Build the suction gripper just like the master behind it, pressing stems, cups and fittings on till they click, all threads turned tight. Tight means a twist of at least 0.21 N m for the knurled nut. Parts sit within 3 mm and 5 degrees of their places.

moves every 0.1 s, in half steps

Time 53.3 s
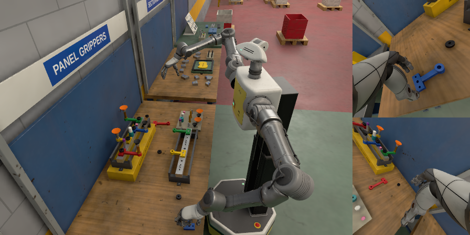C536 R477705665500600500403500475103t509490633i525612635m506613635r489613631e587639683 L500776402500600500600500496067t512491634i526407635m507408635r489456571e591672377

hold
L502502501
L502516501
L502532501
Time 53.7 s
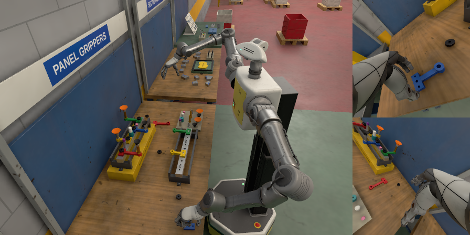C536 R477705665500600500403500475103t509490633i525612635m506613635r489613631e587639683 L500778402500600500600500496067t512491634i526407635m507408635r489456571e591674377

L502538501
L500534500
L502520501
L502506501e493504500
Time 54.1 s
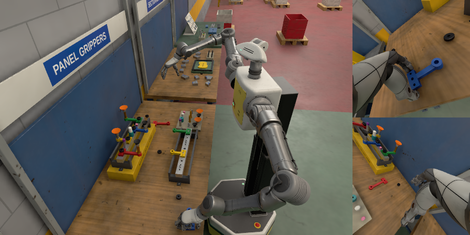C536 R477705665500600500403500475103t509490633i525612635m506613635r489613631e587639683 L500784402500600500600500496067t512491634i526407635m507408635r489456571e591681378

hold
Lt500497500i500502500m500502500
Lt501494500i500505500m500505500
hold
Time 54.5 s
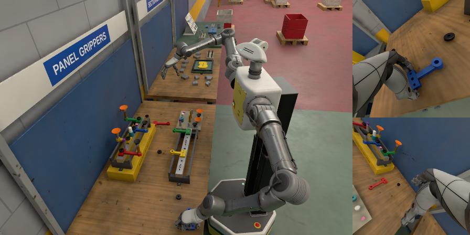C536 R477705665500600500403500475103t509490633i525612635m506613635r489613631e587640683 L500784402500600500600500496060t512487634i526411635m507411635r489456571e590680378

Lt501495500i500505500m500505500
Lt501496500i500505500m500505500
Li500505500m500505500
Lt500501500i500501500m499500500
Lt501487499i499505500m499505499r500500499
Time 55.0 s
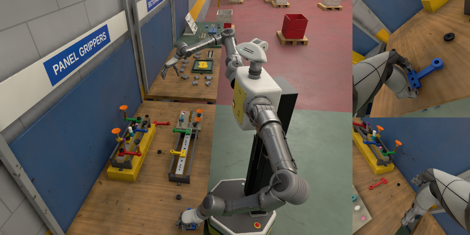C536 R477705665500600500403500475103t509490633i525612635m506613635r489613631e587640683 L500784402500600500600500496054t513485634i526415636m507415635r489456571e590680378

Lt502473495i499512498m499511497r500500497
Lt503463491i498517497m500517495
Lt503466491i499518497r500500497
Lt503464490i498520496m500519495r500500497
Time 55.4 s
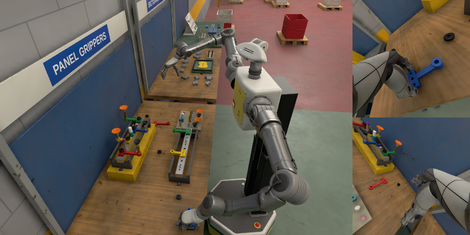C536 R477705665500600500403500475103t509490633i525612635m507613635r489613631e587640683 L500784402500600500600500496050t513481634i526416635m507415635r489456567e590680378

Lt503465490r500500497
Lt503465490r500500497
Lt503465490r500499497
Lt503465490r500499497
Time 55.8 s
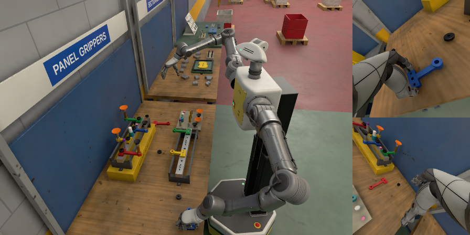C536 R477705665500600500403500475103t509490633i525612635m506613635r489613631e587640683 L500784402500600500600500496050t513481634i526416635m507415635r489456563e590680378

Lt503465490r500499497
L502486501t503465490r500499498
L500466504t503465490
L486446520500504500500t503464490r499498499
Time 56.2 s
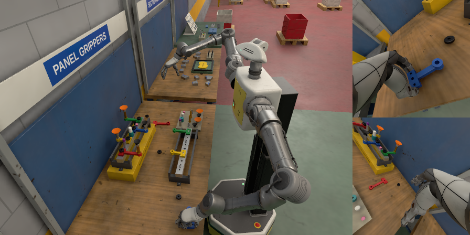C536 R477705665500600500403500475103t509490633i525612635m506613635r489613631e587640683 L500780403500600500600500496050t513482634i526416635m507415635r489454561e590677377

L469432542500510500500t503464490
L454430564500516500500t503464490
L445436579500524500500t502464490
L442446589500532500500t502464490
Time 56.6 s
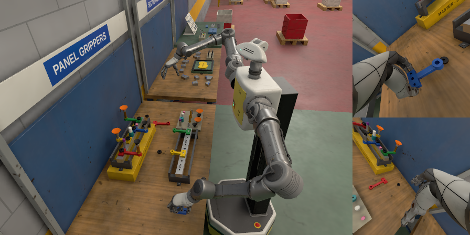C536 R477705665500600500403500475103t509490633i525612635m506613635r489613631e587640683 L489767417500600500598500482050t513482634i526416635m507415635r488453560e582670378

L442454593500538500500t502464490
L447460596500540500500t502464490
L450464598502542501500t502464490
L455468601502544501500t502464490
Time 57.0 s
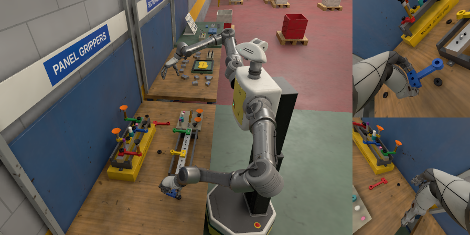C536 R477705665500600500403500475103t509490633i525612635m507613635r489613631e587640683 L478760437500600500589500454050t513482634i526416635m507415635r488453560e567669380

Re496498500 L463470604500546500500t502464490e411488527
Re496498500 L470472608500548500500t502464490e409482533
L476474609500548500500t502464490
L485478609501548498500t502464490
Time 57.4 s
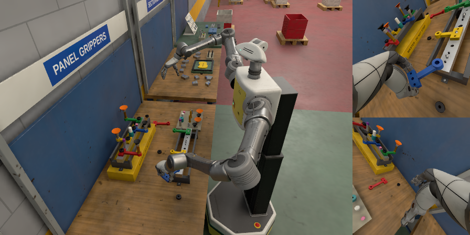C536 R477705665500600500403500475103t509490633i525612635m507613635r489613631e588640683 L471755459500600499568499426050t513482634i526416635m507415635r488453560e549667386

L494480610501548498500t502464490
L504482609502548501500t502464490
L513484609502548501500t502464490
L523486608500548500500t502464490e427494555
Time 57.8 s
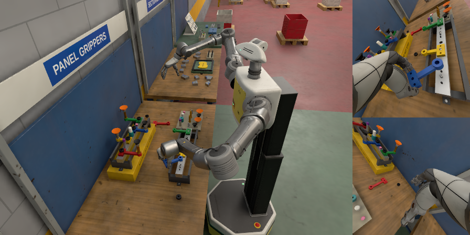C536 R477705665500600500403500475103t509490633i525612635m507613635r489613631e588640683 L472752483500600499538500407050t513482634i526416635m507415635r488453560e533665396

L532488609500546500500t502464489e430496557
L539490608501544498500t502464489e433498560
L546492608501542498500t502464490e436504562
L553494604500540500500t502464490e442512561
